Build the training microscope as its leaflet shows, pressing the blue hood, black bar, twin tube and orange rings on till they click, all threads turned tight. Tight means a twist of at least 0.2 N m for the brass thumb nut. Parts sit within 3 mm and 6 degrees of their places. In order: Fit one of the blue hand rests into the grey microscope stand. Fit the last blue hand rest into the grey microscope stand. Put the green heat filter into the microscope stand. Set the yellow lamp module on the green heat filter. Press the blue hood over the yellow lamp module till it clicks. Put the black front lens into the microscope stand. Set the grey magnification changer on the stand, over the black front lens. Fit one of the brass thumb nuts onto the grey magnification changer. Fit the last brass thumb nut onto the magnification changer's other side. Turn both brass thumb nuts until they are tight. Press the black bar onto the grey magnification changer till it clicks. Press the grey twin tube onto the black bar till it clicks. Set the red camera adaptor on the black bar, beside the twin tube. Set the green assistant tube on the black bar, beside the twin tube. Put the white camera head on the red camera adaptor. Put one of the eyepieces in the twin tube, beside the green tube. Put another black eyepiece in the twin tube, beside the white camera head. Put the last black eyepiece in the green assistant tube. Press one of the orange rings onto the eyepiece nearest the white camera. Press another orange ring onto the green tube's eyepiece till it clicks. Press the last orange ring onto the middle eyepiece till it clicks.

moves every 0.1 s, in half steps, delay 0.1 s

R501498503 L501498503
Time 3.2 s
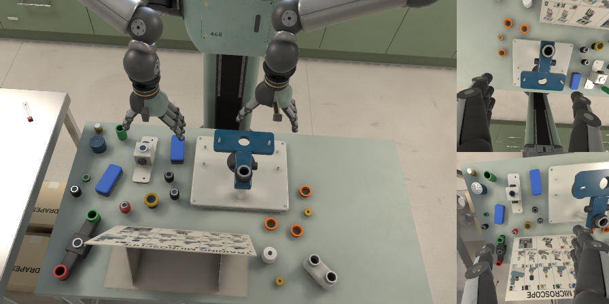C556 R456707406500600501600500495126t500425645i523574647m500574647r477574647e401615453 L532703413500600500400500505126t500576645i523426647m500426647r477426647e602613436

R493508496500494500500t500501500i500499500m500499500r500499500
R480522486500484500500t500506502i500497501m500497501r500497501
R466534474500476500500t500501500i500499500m500499500r500499500
R457542466500470500500t500505502i500498501m500498501r500498501
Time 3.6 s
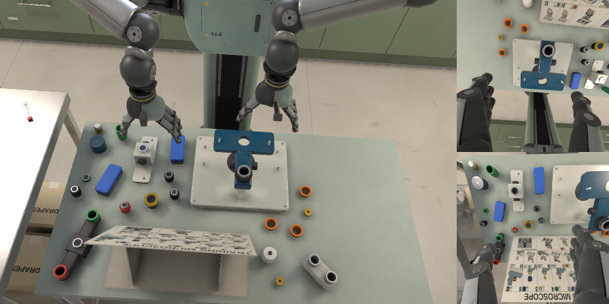C556 R452711402500600501600500506126t500428646i523572647m500572647r477572647e400618452 L532703413500600500400500505126t500576645i523426647m500426647r477426647e602613436

R454548462497464501500t500510503i500495502m500495502r500495502
R453550464497464501500t500499499i500500499m500500499r500500499e485536480
R453550464500464500500t500496498e482544478
R453550464500464500500e482550478 L501500503
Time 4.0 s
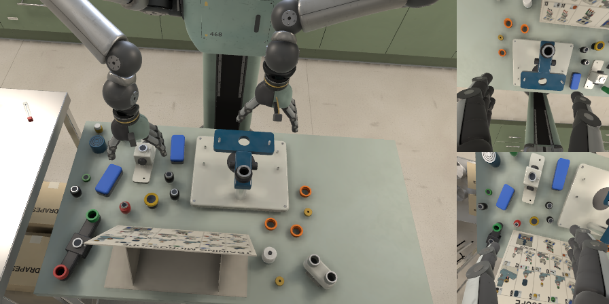C556 R442723394500600501594499533123t500430646i523570647m500570647r477570647e396626448 L532703413500600500400500505126t500576645i523426647m500426647r477426647e602613436

R453550464497464501500e485546480
R453548464497466501500i500501500m500501500r500501500e491538482
R453548464499464502500e493542479
R455548465499464502500e494544479
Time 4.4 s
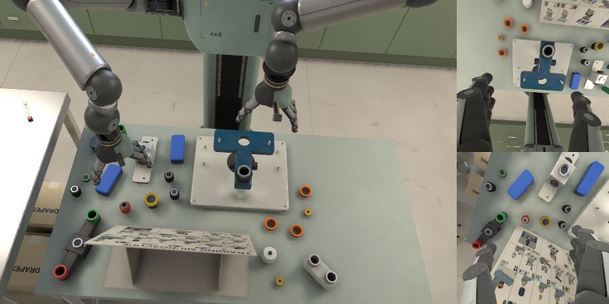C556 R431734385500600501582499557126t500427645i523572646m500572646r477572646e393635444 L532703413500600500400500505126t500576645i523426647m500426647r477426647e602613436

R454548462497464501500e494546479
R455548465498464499500e496544480
R453548464498464499500e499546479
R454548462497464501500e504546478
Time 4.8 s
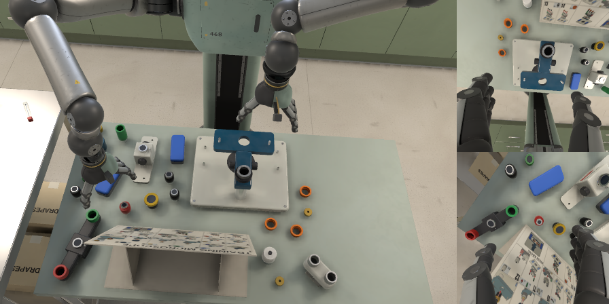C556 R420746377501600501563499578126t500427645i523572647m500572647r477572647e392645440 L532703413500600500400500504126t500576645i523426647m500426647r477426647e602613436

R456548463499466502500e510544476
R458548464499466502500e512544475
R462540468497468501500e511542478
R468532475497474501500e511532483
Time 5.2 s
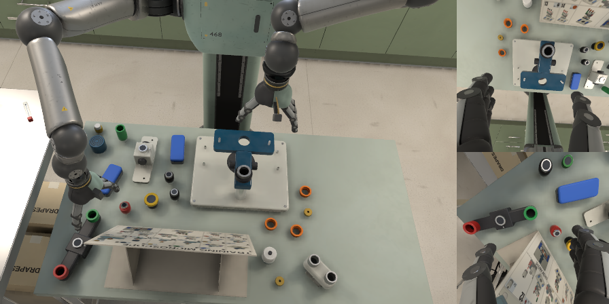C556 R410756369500600501541499591126t500427645i523572647m500572647r477572647e394654435 L532703412500600500400500504126t500576645i523426647m500426647r477426647e602613436

R480520486497484501500
hold
hold
R501496503
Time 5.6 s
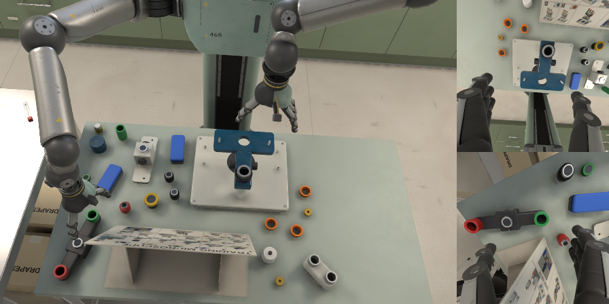C556 R408759367500600500535500594126t500427645i523572647m500572647r477572647e394656434 L532703413500600500400500505126t500576645i523426647m500426647r477426647e602613436

R501498503500500500500
R501492503e505498494 L502494501e497496496
R502478501e505484494 L501480503e497482496
R502462501e505468494 L503464504e499466497
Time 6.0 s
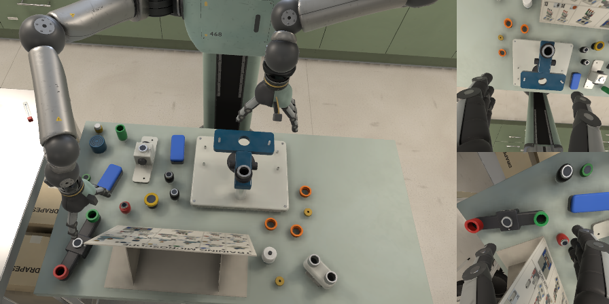C556 R407757366500600500534500594126t500427645i523572647m500572647r477572647e394655434 L532701412500600500400500504126t500576645i523426647m500426647r477426647e602611436

R503452504e505458494 L503452504e498458499
R503446504e504456495 L503448504e497456501
R503448504e504458495 L501452503e497458501
R501458503e507462495 L502458501e496462498
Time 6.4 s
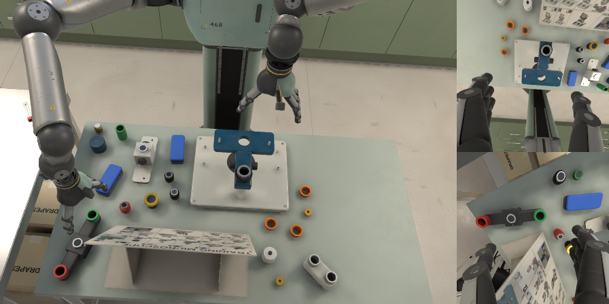C556 R408746367500600500534500594126t500427645i523572647m500572647r477572647e394645435 L532690413500600500400500504126t500576645i523426647m500426647r477426647e602601437

R501470503e506468492 L502468501e498466495
R502482501e506480492 L502482501e497476492
hold
L503500504
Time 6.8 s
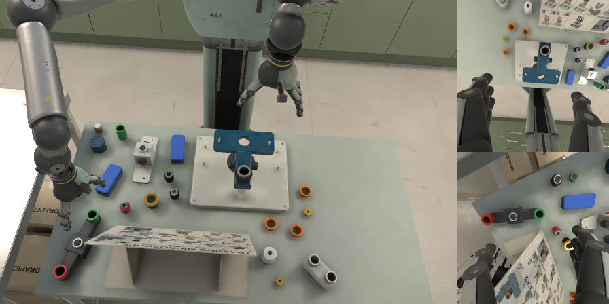C556 R407742367500600500534500594126t500427645i523572647m500572647r477572647e395640434 L532686412500600500400500505126t500576645i523426647m500426647r477426647e602595436

hold
hold
hold
B494499500
B481495500
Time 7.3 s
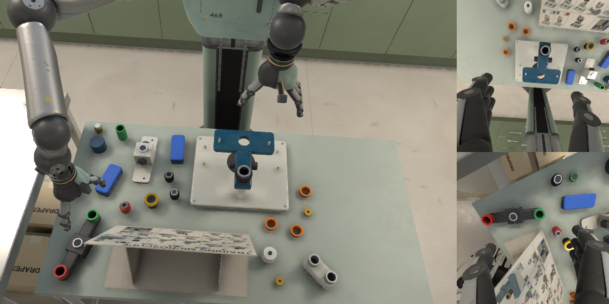C556 R407742367500600500535500594126t500427645i523572647m500572647r477572647e394640435 L532686413500600500400500505126t500576645i523426647m500426647r477426647e602596437

B466491500
B456489499
B452489499
B457490499
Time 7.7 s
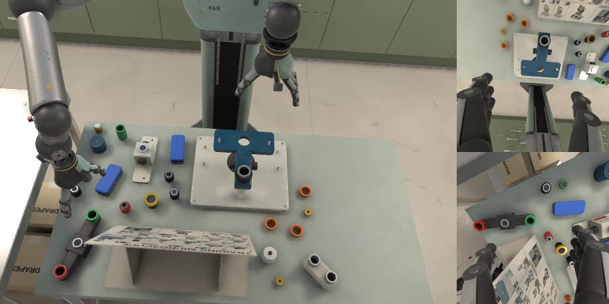C556 R404742383500600500535500594126t500427645i523572647m500572647r477572647e390639454 L529686429500600500400500505126t500576645i523426647m500426647r477426647e599595455

B470492500
B485496500
hold
hold
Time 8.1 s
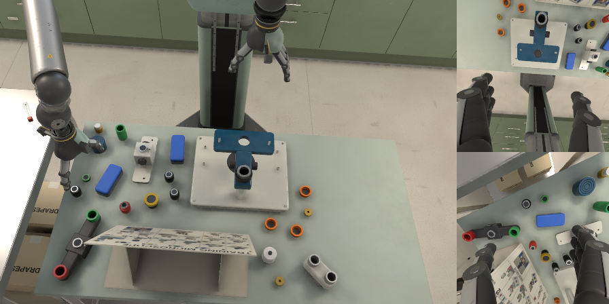C556 R401742395500600499535501594126t500427645i523572647m500572647r477572647e390640461 L526685441500600500400500505126t500576645i523426647m500426647r477426647e597596463

hold
hold
hold
hold
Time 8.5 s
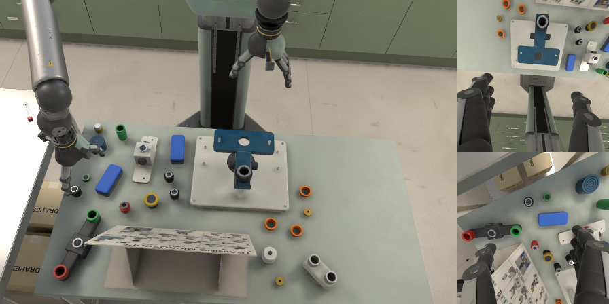C556 R402742393500600500535500594126t500427645i523572647m500572647r477572647e389639462 L527686439500600500400500505126t500576645i523426647m500426647r477426647e597596463

hold
hold
hold
R507522517499500497500 L489516504499490502500t500499500i500501500m500501500r500501500
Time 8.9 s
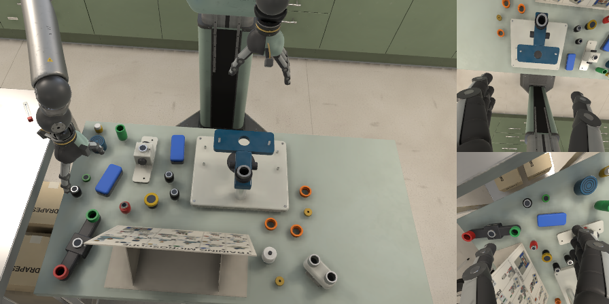C556 R402742394500600500535500594126t500427645i523572647m500572647r477572647e389640461 L527686439500600500400500505126t500576645i523426647m500426647r477426647e597596463

R512546535497500492500e470540521 L474534507499480502500t500497502i500502501m500502501r500502501
R516568545495500488500 L462550506501472503500t500491504i500505502m500505502r500505502
R517582548495500487500 L454558504500468504500t500499500i500501500m500501500r500501500
R518590549495500487500 L452564503500466504500t500494502i500503501m500503501r500503501
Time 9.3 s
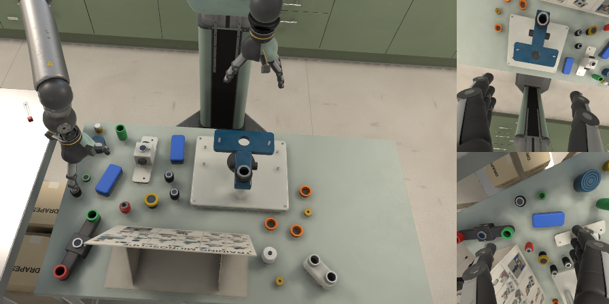C556 R405754401506600497535500594126t500427645i523572647m500572647r477572647e382649467 L520694440498600500401498488125t500571647i523429648m500429648r477429648e591601455

R517586542495500487500 L454562502500464504500t500489503i500505502m500505502r500505502
R515576534496500489500 L455562505500464504500t500485504i500507502m500507502r500507502
R508560520495500493500 L455562505500466504500t500489502e455538465
R505534509497500496500 L456562503500466504500
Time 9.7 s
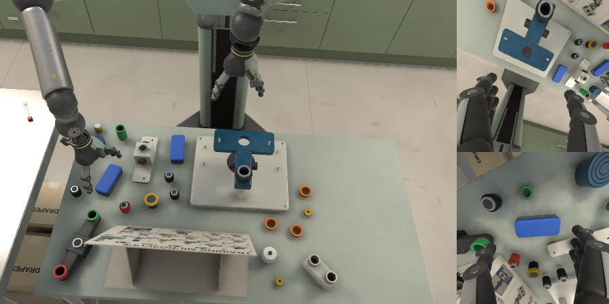C556 R408772408515599495535500594126t500427645i523572647m500572647r477572647e378658471 L509709440496600500408496462108t500561650i523435649m500435649r477435649e580609446

R503512504 L455562505500466504500t500515495i500493497m500493497r500493497
L455562505502464505500t500516495
L456562503502464505500
L456562503502466505500
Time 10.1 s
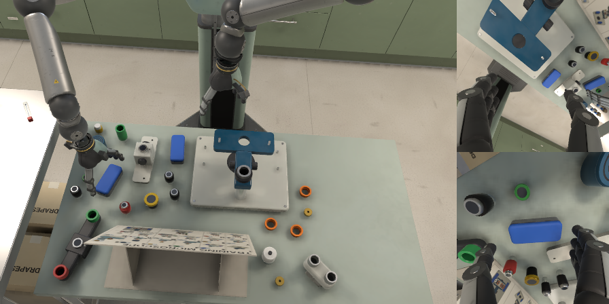C556 R408776409516599494535500594126t500427645i523572647m500572647r477572647e379659471 L499723440493600500422494438122t500570647i523430647m500430647r477430647e570621439

L455562505502466505500
L455564505503466504500
L456562503503466504500e453552486
L456562503502466505500
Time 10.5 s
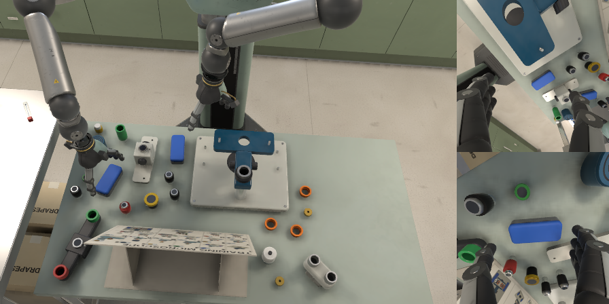C556 R408776409516599494535500594126t500427645i523572647m500572647r477572647e379659471 L488737441490600501441495420126t500573645i523428647m500428647r477428647e560633435

L456562503502464505500
L458564504503464504500
L455564505505466504500
L455564505504466506500
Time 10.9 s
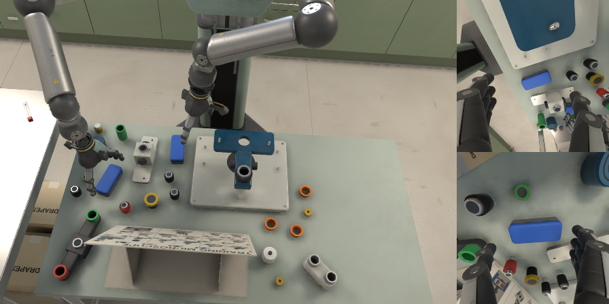C556 R408776409516599494535500594126t500427645i523572647m500572647r477572647e379659471 L478752441487599500465496407126t500574645i523428647m500428647r477428647e551646434

L458564504502466505500
L461564503503466504500
L462564504505466504500
L471558504505474504500e472550511
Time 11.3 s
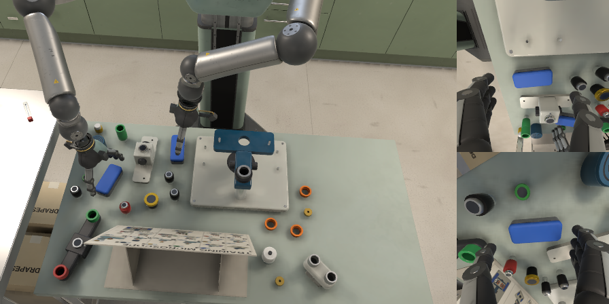C556 R408776409516599494535500594126t500427645i523572647m500572647r477572647e379659471 L468767442484599500491498400126t500574645i523428647m500428647r477428647e543661436

L484546501503484504500
L495528502499492502500
L501510503
hold
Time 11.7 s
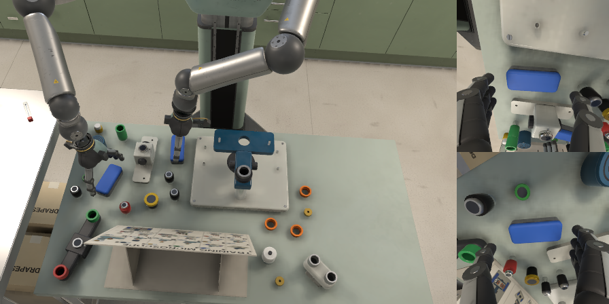C556 R408776409516599494535500594126t500427645i523572647m500572647r477572647e379659471 L464776442483599500502500400126t500574645i523428647m500428647r477428647e540666437

hold
hold
L501500503
hold
R502496505
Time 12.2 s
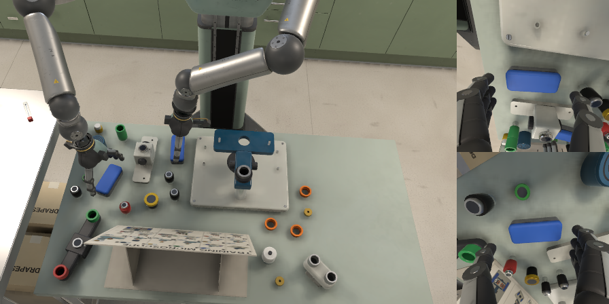C556 R408776409516599494535500594126t500427645i523572647m500572647r477572647e379659471 L464776442483599499502500400126t500574645i523428647m500428647r477428647e540666437

hold
hold
hold
R504516506 L502514501502498501500
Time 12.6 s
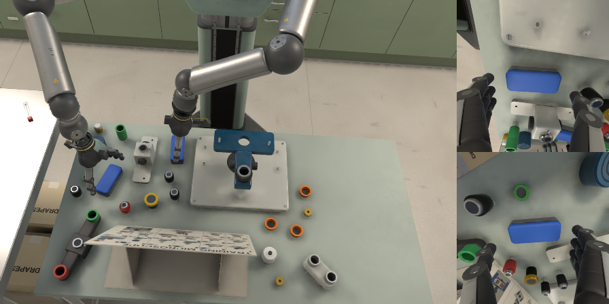C556 R408776409516599494535500594126t500427645i523572647m500572647r477572647e378659472 L464776442483599499502500400126t500574645i523428647m500428647r477428647e540666437

R506534510501498498500 L503530499501498503500
R505538507 L504534502
R505534504 L504528502
R503526504 L501522503
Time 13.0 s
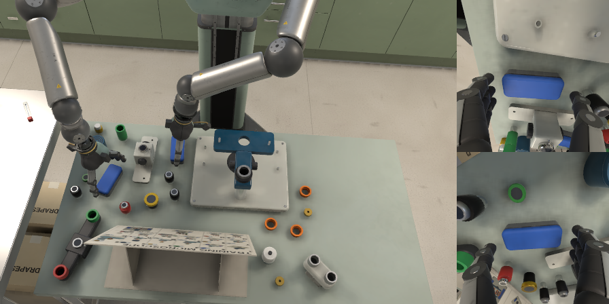C556 R409783410517598495534499594126t500427645i523572647m500572647r477572647e380664470 L465782442482598500503500400126t500574645i523428647m500428647r477428647e540671438

R503518504 L502518501
R501510503500500500500
hold
L502498501
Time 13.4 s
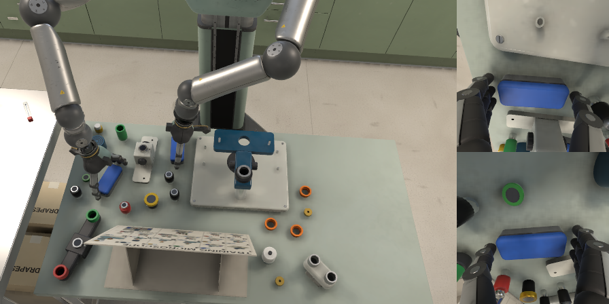C556 R409787411517598495534499594126t500427645i523572647m500572647r477572647e381666469 L464785442482598500503500400126t500574645i523428647m500428647r477428647e540673439

Rt500502500i500498500m500498500r500498500 Lt500499500i500502500m500502500r500502500
Rt500505500i500495500m500495500r500495500 Lt500495500i500505500m500505500r500505500
Rt500508500i500492500m500492500r500492500 Lt500492500i500508500m500508500r500508500
Rt500510500i500490500m500490500r500490500 Lt500490500i500510500m500510500r500510500
Rt500509500i500490500m500490500r500490500 Lt500491500i500510500m500510500r500510500
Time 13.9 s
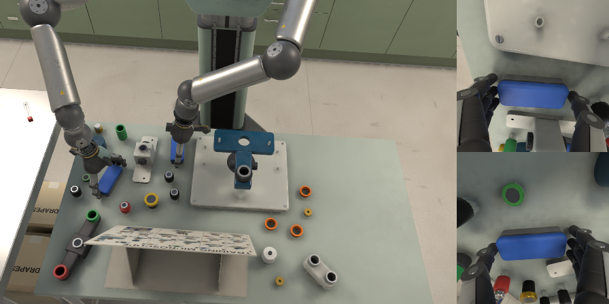C556 R409787411517598495534499594111t500435645i523563647m500563647r477563647e381666469 L464785441482598500503500400111t500566646i523437647m500437647r477437647e540673439

Rt500505500i500496500m500496500r500496500 Lt500492500i500504500m500504500r500504500
Rt500503502 Lt500497502i500502501m500502501r500502501
Rt500521504i500490502m500490502r500490502 Lt500479504i500511502m500511502r500511502
Rt500539501i500480502m500481502r500481502 Lt500462502i500520502m500520502r500521502
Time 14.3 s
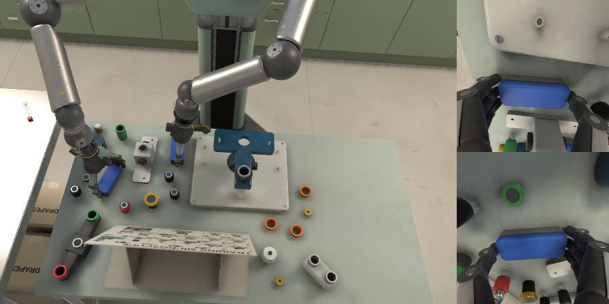C556 R409787411517598495534499594106t500436646i523560647m500560647r477560647e381665469 L464785441482598500503500400106t500564646i523441647m500440647r477440647e540673439

Rt500544499i500477502m500477502r500477502 Lt500456499i500523501m500523501r500523501
Rt500545496i500474500m500474500r500474500 Lt500455497i500525500m500525500r500525500
Rt500545496
Li500526500m500526500r500526500
hold
Rt500543498i500476501m500476501r500476501
Rt500540499i500477501m500477501r500478501 Lt500458498i500524500m500524500r500524500
Rt500538499i500479501m500479501r500479501
Rt500536500 L503498504t500460499i500522501m500522501r500522501
Rt500535500i500480501m500480501r500480501 Lt500462500i500521501m500521501
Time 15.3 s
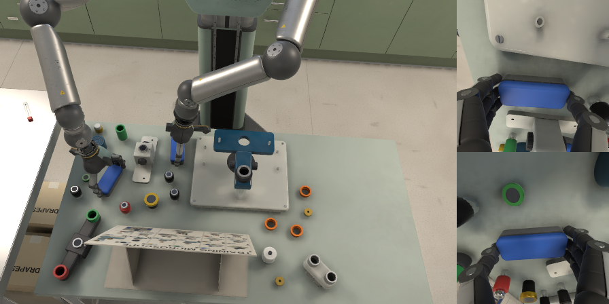C556 R409787411517598495534499594104t500438646i523559647m500559647r477559647e381666469 L464785442482598500503500400104t500563646i523441647m500441647r477441647e540673439

L503496504t500464500r500521501
Rt500534500i500481501m500481501r500481501 Li500520501m500520501r500520501
Lt500465500
L502498501
L502484501t500466500i500519501m500519501r500519501
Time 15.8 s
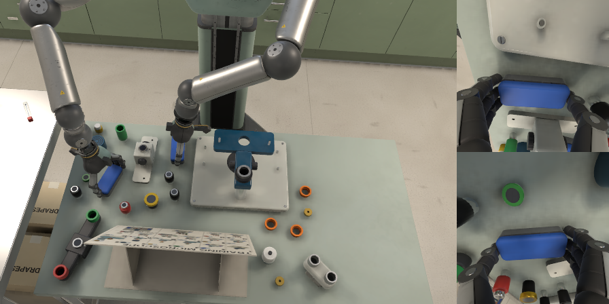C556 R409787411517598495534499594104t500437645i523559647m500559647r477559647e381666469 L465785442482598500503500400104t500563646i523441647m500441647r477441647e540673438

L502456501
L504428502
L504408502e511440487
L509398500e520432487
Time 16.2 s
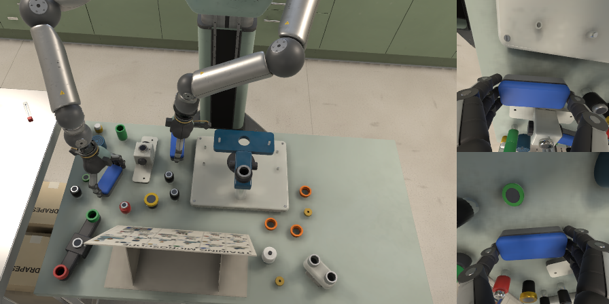C556 R409787411517598495534499594104t500437645i523559647m500559647r477559647e381665469 L465774442482598500503500400104t500563645i523441647m500441647r477441647e543664436

L518398500e526436488
Re505498494 L532402498e541436489
L549408495502502501500e555436491
L562414492e567440495
